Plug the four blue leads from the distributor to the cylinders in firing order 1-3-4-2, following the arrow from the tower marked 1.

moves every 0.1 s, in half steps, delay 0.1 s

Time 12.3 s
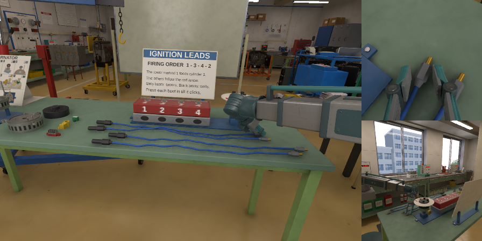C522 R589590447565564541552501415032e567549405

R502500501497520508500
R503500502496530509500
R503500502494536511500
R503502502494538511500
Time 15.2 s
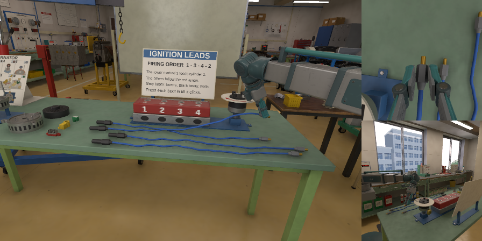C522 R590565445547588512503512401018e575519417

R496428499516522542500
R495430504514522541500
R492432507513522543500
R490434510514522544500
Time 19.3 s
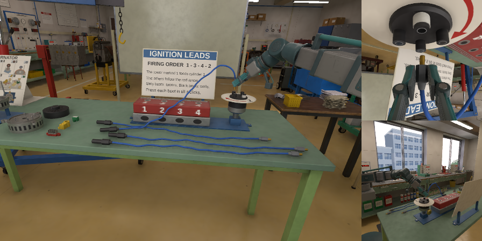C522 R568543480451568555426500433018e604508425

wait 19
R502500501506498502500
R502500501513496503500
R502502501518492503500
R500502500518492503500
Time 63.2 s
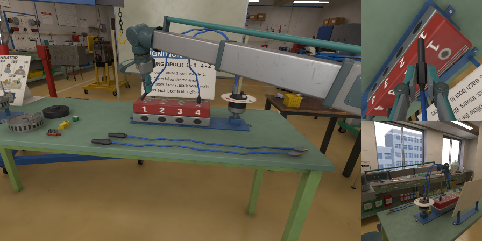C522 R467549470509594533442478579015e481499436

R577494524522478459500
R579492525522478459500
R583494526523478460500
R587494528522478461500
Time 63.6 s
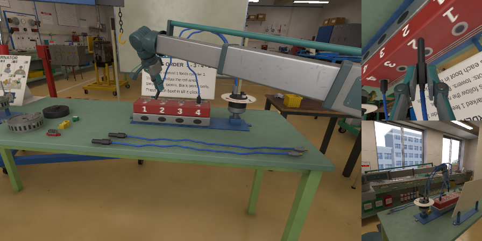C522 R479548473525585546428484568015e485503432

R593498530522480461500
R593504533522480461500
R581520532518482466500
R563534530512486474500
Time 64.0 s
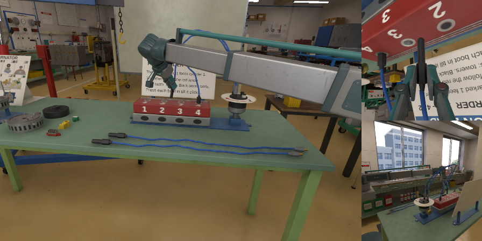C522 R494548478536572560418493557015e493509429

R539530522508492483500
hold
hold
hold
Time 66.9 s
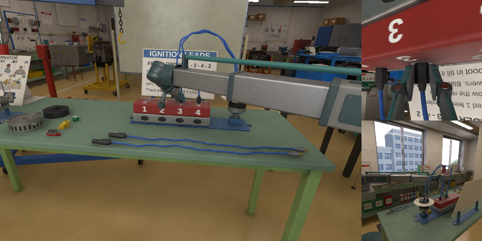C522 R502565482540562567414500552022e498529428

R499506502
R500500503
R500496503
hold
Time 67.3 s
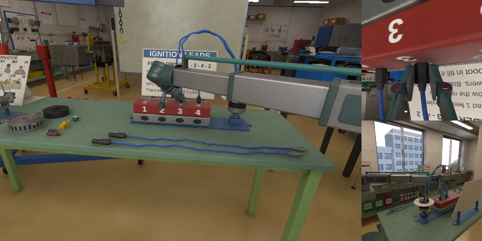C522 R502565482540563567414500552022e498529429

hold
R500496500
hold
hold
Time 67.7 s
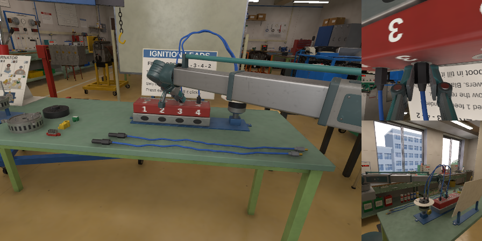C522 R502565482540564566414501552022e499528429

hold
hold
hold
hold
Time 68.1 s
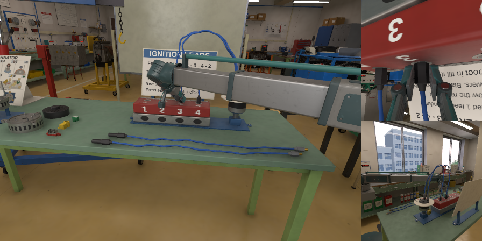C522 R502565482540564566414501552022e499528429

R500496500500500500510
R500496500500500500506
hold
hold
R498502499
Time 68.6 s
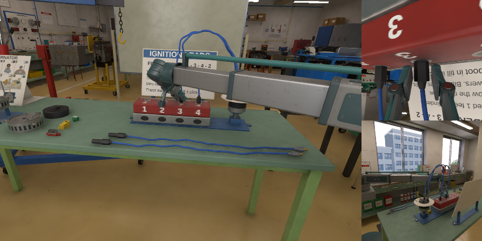C522 R502564483540564566414501552028e499527429

R495498494
R491488486
R487476470500498500500
R486466459498496499500
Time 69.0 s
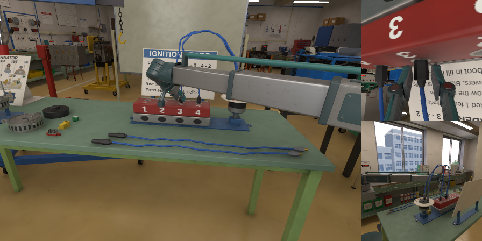C522 R501563481540564566414501551028e498527428

R502464441491490496500
R521466426482484491500
R547476418475476486500
R565488419469472484500
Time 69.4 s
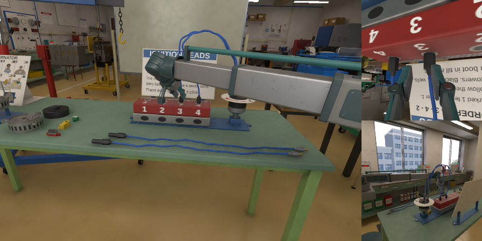C522 R502557472538567564411506546028e499521421

R574496426468470483500
R575498431468468483500
R571500436468468483500
R570502438466468482500
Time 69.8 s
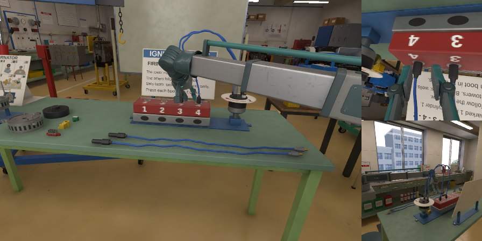C522 R514556459534574558406521527028e512516412

R566502440466470482500
R565502441465470483500
R564502443467470485500
R563502447468470483500
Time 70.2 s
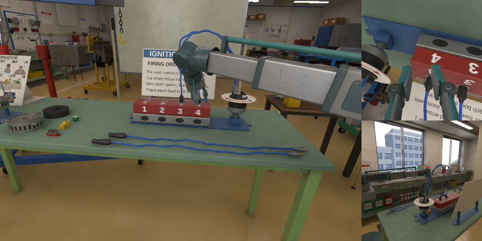C522 R525557449532581549406534505028e524513406

R564504449468470483500
R563504450466468482500
R564506453466468482500
R564506456466468482500
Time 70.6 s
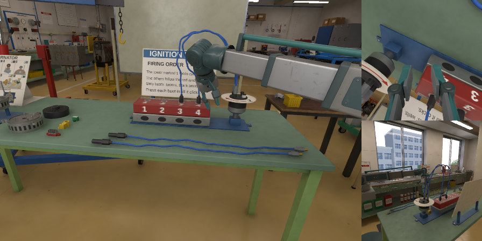C522 R535557441532586539411542481028e534511402

R566508457466470482500
R567510458468470483500
R566510460468470483500
R568512461468470483500
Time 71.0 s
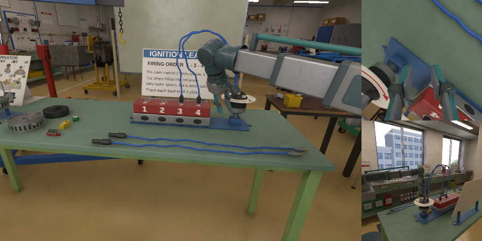C522 R546559434535589529421544458028e543511401

R569514465466470482500
R570514468466470482500
R571516469466468482500
R573518470465468483500
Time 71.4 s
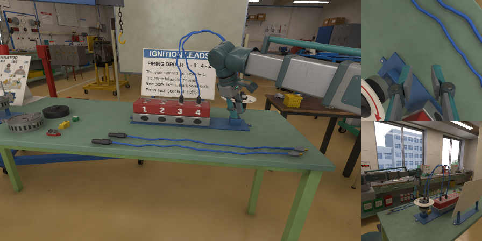C522 R556560428539590519432542440028e551512400

R575520471467468485500
R575520474468470483500
R578522477468470483500
R581524479466470482500
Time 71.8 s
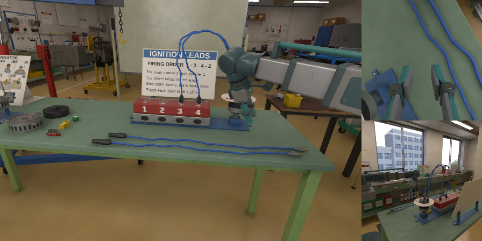C522 R569564423546589509451533420028e559515400

R585528481466470482500
R586528483466468482500
R591532484468468483500
R597534486468468483500
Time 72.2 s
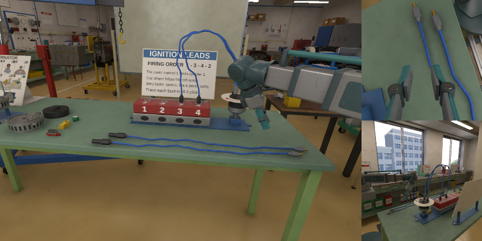C522 R583569420553585501469520407028e568521400

R603538488468470483500
R610542488469470481500
R604540489475476486500
R591534489484484491500
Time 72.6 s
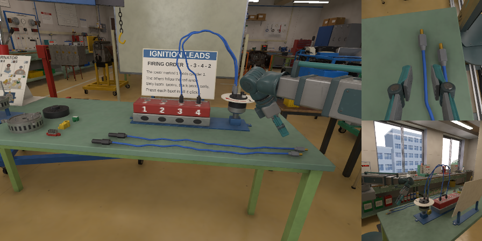C522 R600575418562579496487505401028e578529400

R563524493491492496500
hold
hold
hold
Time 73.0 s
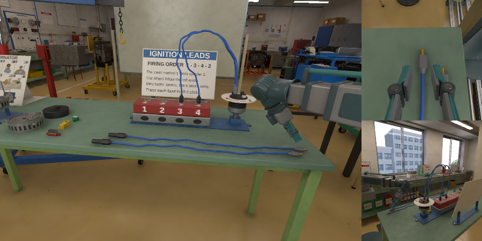C522 R610579417564577495492500400028e587534399

hold
R511508498
R524518498500502500500
R535532497500506500500
R536542495
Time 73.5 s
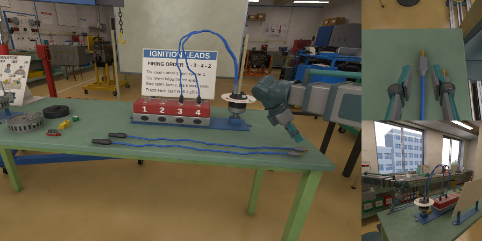C522 R612580417564577495492500400028e589535398

R528544496500506500500
R520542497
R508534499
R503526500
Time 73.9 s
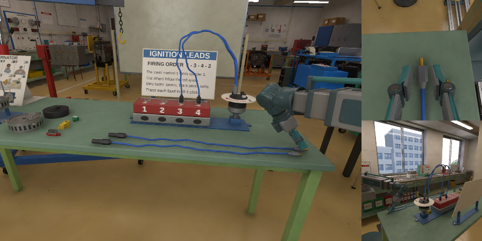C522 R617587416564577492489499401028e593540399

hold
R500506500
hold
hold
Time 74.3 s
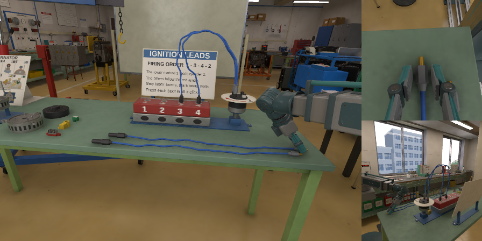C522 R617590416564577492489499401028e593543399

R500500500500500500472
hold
hold
hold
hold
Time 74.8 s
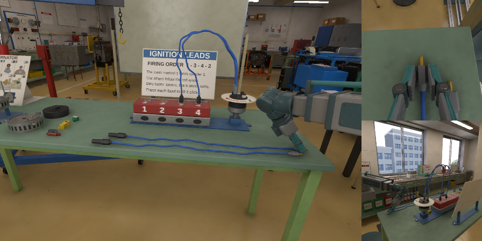C522 R617590416564577492489499401018e593543399

hold
R500498500
R500490500
R500476500
R500456500502500501500
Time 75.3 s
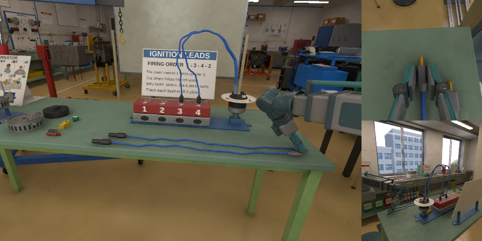C522 R617590416564577492489499401018e593542399

R500434500504502505500
R497414500509506514500
R497398500513510525500
R495392504517514533500
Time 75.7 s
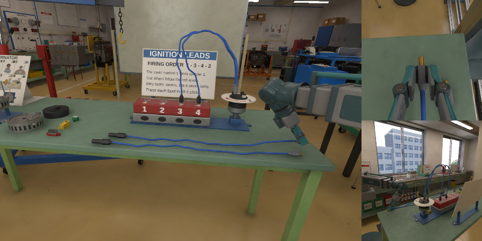C522 R617580416561579493487501401018e594534398

R494392508519514537500
R489398514521516539500
R484406521520516540500
R480414530520516540500
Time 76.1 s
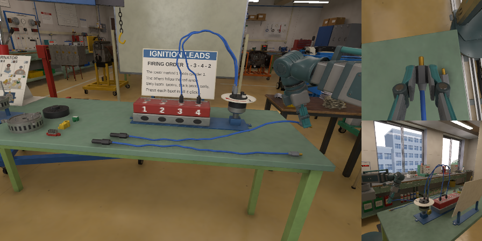C522 R616563417544590498479508403018e602515396

R475422539520516540500
R471432548521516541500
R466442555521516541500
R461452561521516541500
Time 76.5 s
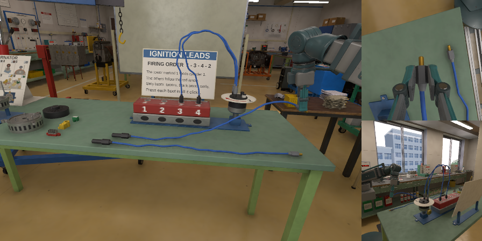C522 R612549423523597505468513406018e608501397

R460460565521516541500
R458468568521516541500
R458476571521516541500
R455482572521516541500
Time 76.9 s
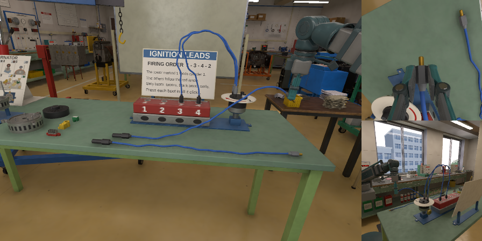C522 R606542433501599516456515411018e613494401

R456488574521516541500
R455490576521516541500
R453492578521516541500
R452494579521516541500
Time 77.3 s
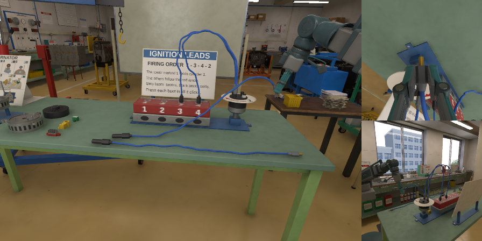C522 R599540445481594528445514418018e616494406

R451494581522516540500
R450492585521516541500
R448494588521516541500
R446498594521516541500
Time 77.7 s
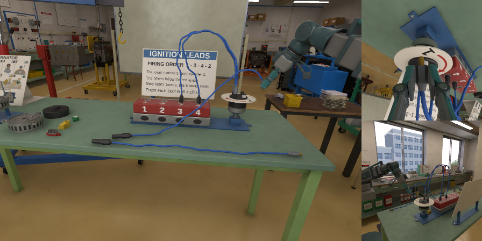C522 R590539458464583541435509424018e617498412

R443506598521516539500
R449520584517514533500
R457534566513510525500
R475530539
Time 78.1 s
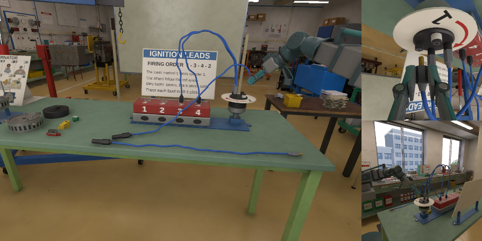C522 R582539474451569554428502431018e616505420

R488520519
hold
hold
hold
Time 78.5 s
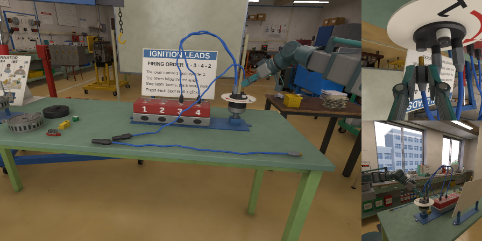C522 R578543479448564557426500433018e614511422

hold
hold
R500506500499502502500
R500512500
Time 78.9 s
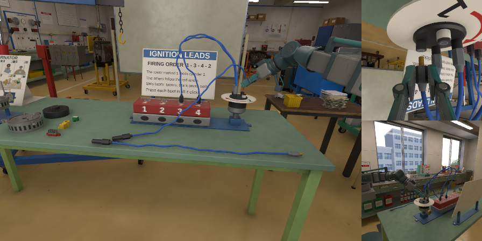C522 R578543479448564557426500433018e614511422

R500518500
R498520499499502502500
R500518500
R500516500
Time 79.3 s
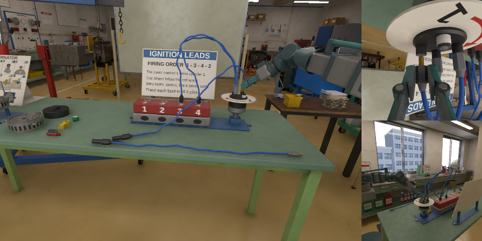C522 R578546479448564557425499434018e614513422

hold
hold
hold
hold
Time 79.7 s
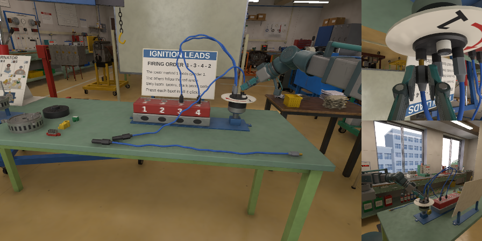C522 R578547479448563558425499434018e614514422

hold
R500510500
R500518500
R500522500
R500522500
R500522500
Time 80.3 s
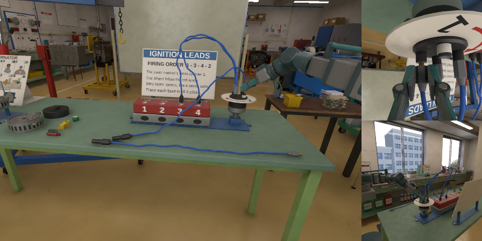C522 R578548479448563558425499434018e614515422

hold
R500510500
R500504500
R500500500
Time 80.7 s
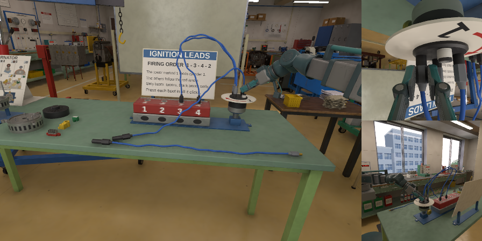C522 R578550479448562558425499434018e614517422

R500498500
hold
hold
R500498500
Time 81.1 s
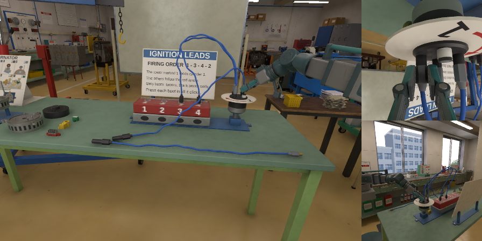C522 R578550479448563558425499434018e614516422

hold
R500498500500500500513
hold
hold
hold
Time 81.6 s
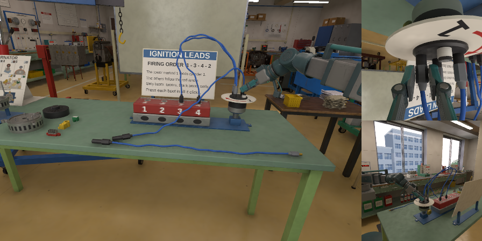C522 R578549479448563558425499434024e614516422

R500500500
hold
R502496497
R508490489
R517478478
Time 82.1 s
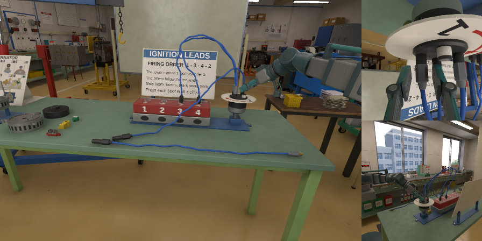C522 R578549479448564557425499434031e614515422

R522466464497502500500
R513460447493506502500
R491462426485512503500
R464470409475520506500
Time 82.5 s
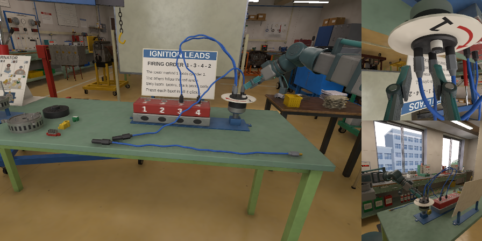C522 R581544472449565557424497435031e616511417

R440480401468526506500
R424488402464530508500
R416494409462530507500
R415498417461530508500
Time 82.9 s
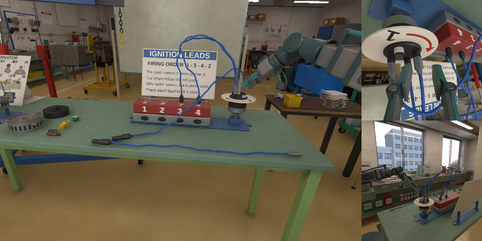C522 R571540456454572552416484449031e608505405

R413502429461530508500
R409504441461532508500
R408508452461532508500
R406510461461532508500
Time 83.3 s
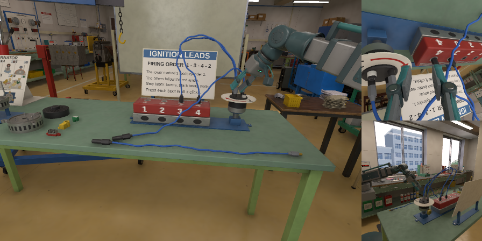C522 R557541445460581543409471470031e594501400

R406514468461530508500
R405516476461530508500
R405516483461530508500
R406518488461530508500
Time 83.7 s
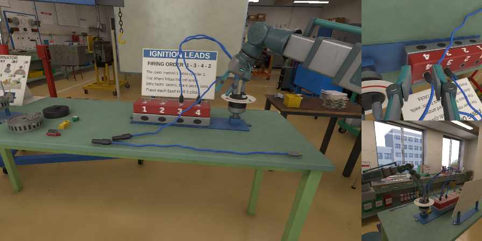C522 R541543440462587532408463493031e579499402

R406518491460530510500
R408520495461530508500
R407520500463530509500
R408522502463532509500
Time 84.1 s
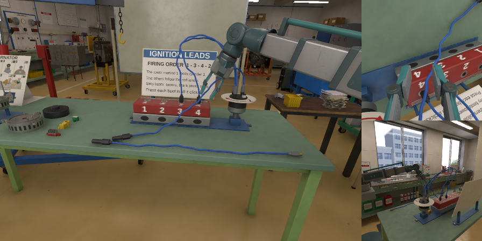C522 R526546439463591518410459518031e564499408

R406520504461532508500
R408522505461530508500
R407522507461530508500
R405524506461530508500
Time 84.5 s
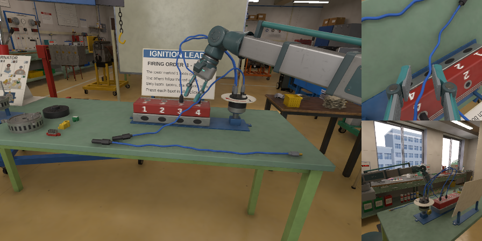C522 R511550440460592505418462542031e551501417

R404524504461530508500
R402526506463532509500
R401530505463532509500
R399532504463532509500
